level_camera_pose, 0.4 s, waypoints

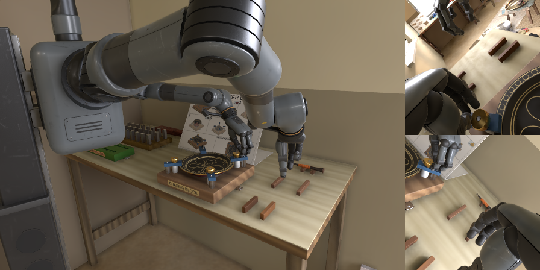R 224 328 709, 0 100 -1, 41 1 91, 44, tips 16 16 123, 26 77 124, 6 77 125, -13 40 66. L 122 367 956, 1 100 0, -67 1 74, 0, tips 6 -50 115, 25 -66 124, 6 -66 123, -13 -41 62. Base. Camera 469, -1 29 96, 100 4 0
R556582427500600499541501591044t500500500i500500500m500500500r500500500 L531592489501600500433501574000t500500500i500500500m500500500r500500500 B500500500

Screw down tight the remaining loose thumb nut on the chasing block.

R555581427501600499541500591044t499499500r500501499 L528592488500600500433500574060t515551508i501488501m500489501r500501505 B499500502
